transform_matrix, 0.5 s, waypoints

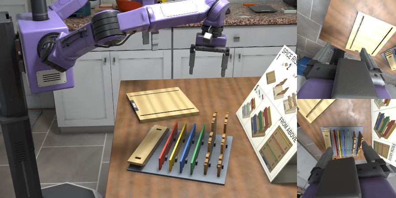R 514 -510 247, -8 0 -100, 88 -46 -7, 94. L 489 -57 221, 0 0 -100, 0 -100 0, 94. Base. Camera -86 -1545 689, 32 85 -41, 93 -36 -2
right matrix: 0.462 0.883 -0.081 0.514 0.886 -0.464 0.002 -0.510 -0.036 -0.073 -0.997 0.247; gripper: 0.094
left matrix: 1.000 0.002 0.001 0.489 0.002 -1.000 -0.001 -0.057 0.001 0.001 -1.000 0.221; gripper: 0.094
base: 0.000 0.000 0.000

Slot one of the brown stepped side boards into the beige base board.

right matrix: 0.609 0.793 -0.003 0.465 0.793 -0.609 0.003 -0.640 0.001 -0.004 -1.000 0.230
left matrix: 1.000 0.002 0.000 0.489 0.002 -1.000 0.000 -0.057 0.000 0.000 -1.000 0.222
